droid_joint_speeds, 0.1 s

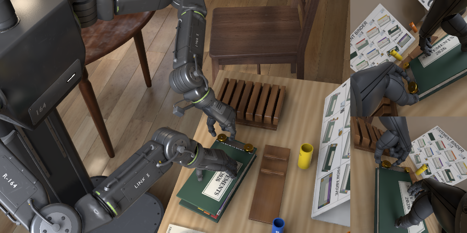R joints 55 18 -77 95 36 -62 35, 498 69 52, 1 1 -100, 75 66 1, 66, tips 12 0 105, 18 78 105, 3 79 105, -11 78 102, -23 79 90. L joints 75 56 -104 122 29 -66 88, 469 187 59, 0 -1 -100, -100 -5 0, 22, tips 13 -15 105, 13 -64 105, 6 -37 62, -8 -34 56, -18 -33 50. Torso joints 688. Base. Camera 778 -466 915, -39 57 -72, 88 46 -12

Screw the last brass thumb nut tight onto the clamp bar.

[0.00, 0.00, 0.00, 0.00, 0.00, 0.00, 0.00, 0.37, 0.000, 0.000, 0.000, 0.000, 0.000, 0.000, 0.000, 0.000, 0.000, 0.000, 0.000, 0.000, 0.000, 0.000, 0.000, -0.01, -0.04, -0.01, -0.01, -0.01, -0.04, 0.01, 0.73, 0.000, 0.000, 0.000, 0.000, 0.000, 0.000, 0.000, 0.000, 0.000, 0.000, 0.000, 0.000, 0.000, 0.000, 0.000, 0.000, 0.000, 0.000, 0.00]
